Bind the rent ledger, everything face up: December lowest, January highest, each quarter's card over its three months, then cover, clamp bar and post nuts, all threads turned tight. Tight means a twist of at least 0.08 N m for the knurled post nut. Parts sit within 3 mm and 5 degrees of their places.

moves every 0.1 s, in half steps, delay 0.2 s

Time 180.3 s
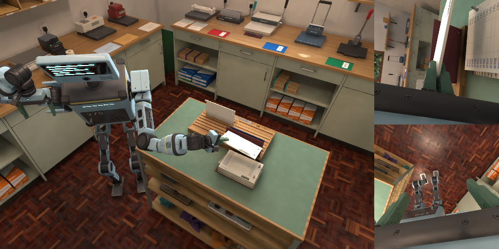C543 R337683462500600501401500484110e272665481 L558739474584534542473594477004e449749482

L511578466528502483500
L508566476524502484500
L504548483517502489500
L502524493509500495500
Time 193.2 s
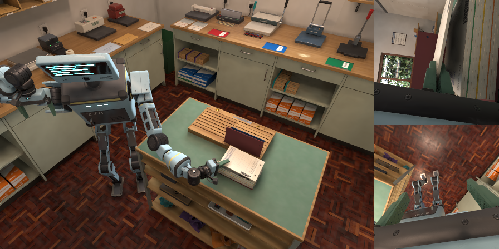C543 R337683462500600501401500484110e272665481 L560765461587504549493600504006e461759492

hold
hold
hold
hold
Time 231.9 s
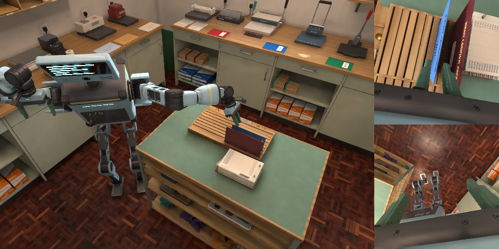C543 R337683462500600501401500484110e272665481 L580746515542587473446500416021e488685497

L501550502
L501532502
hold
hold
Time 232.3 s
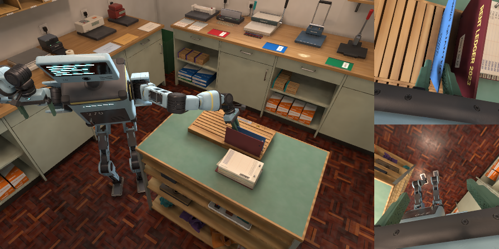C543 R337683462500600501401500484110e272665481 L580759515542587473446500416021e491691497

L500498500500500500479
hold
hold
hold
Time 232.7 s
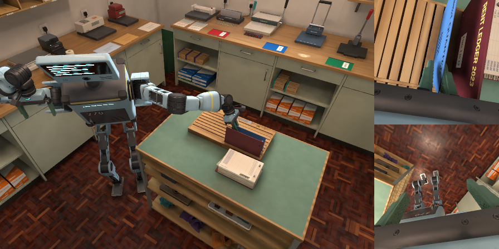C543 R337683462500600501401500484110e272665481 L580759515542587473446500416005e491692497

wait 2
L500466500
L500432500
L497410499e484458504
L498406501e486456508
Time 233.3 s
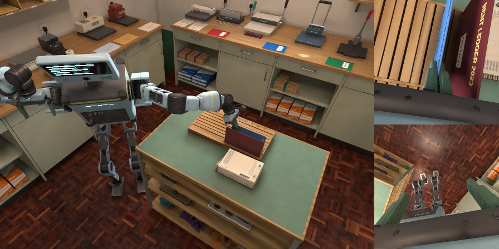C543 R338683462500600501401500484110e272665481 L580757515542587473446500416001e491690497

L500412500e488462509
L502428499e490470508
L502458499
hold
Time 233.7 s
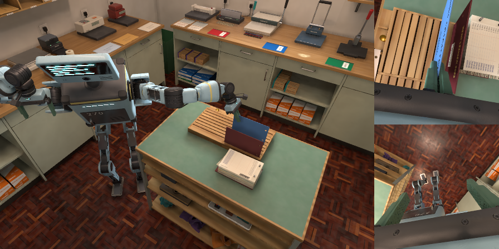C543 R337683462500600501401500484110e272665481 L580737515542587473446500416001e488682498

hold
hold
hold
hold
L495486487510498494500
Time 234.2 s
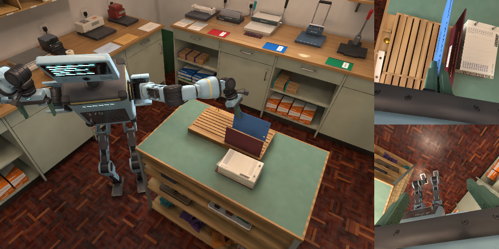C543 R337683462500600501401500484110e272665481 L580732515542587473446500416001e487680499

L490470474521498488500
L486458464528498485500
L486454463532498483500
L488452462532498483500
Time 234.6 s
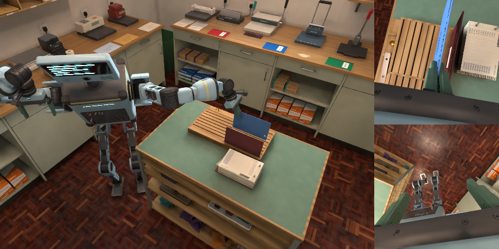C543 R337683462500600501401500484110e272665481 L579728511547587482447512416001e483681495

L488452462532498483500
L487452460532496483500
L486454458532498483500e464532473
L484464459534498483500e465534475
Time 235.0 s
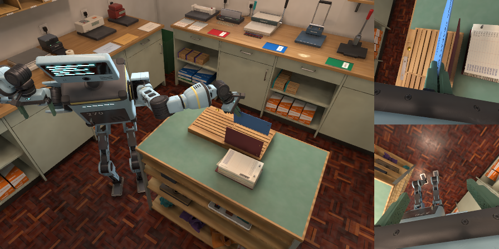C543 R337683462500600501401500484110e272665481 L576717503557582504451538421001e472688485

L484476459534500483500e469548475
L485494454532502483500e470558477
L484512453532502483500
L483530449532504483500
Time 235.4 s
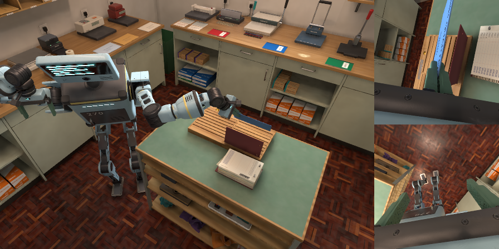C543 R337683462500600501401500484110e272665481 L572710494567570525459563434001e464697479

L482546447532508483500
L482562447532508483500
L482574447532508483500
L482580447533508485500e473594508
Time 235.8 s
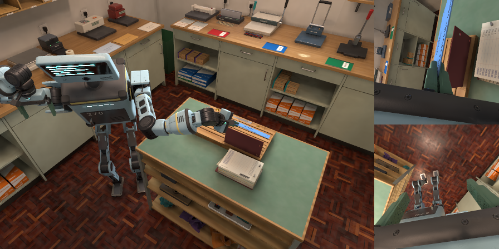C543 R337683462500600501401500484110e272665481 L568718483576553537465581453001e457713476

L483582449533508485500e478588515
L484584457532506483500e485590523
L486588463531506482500e494588528
L489590466532506483500e505582535
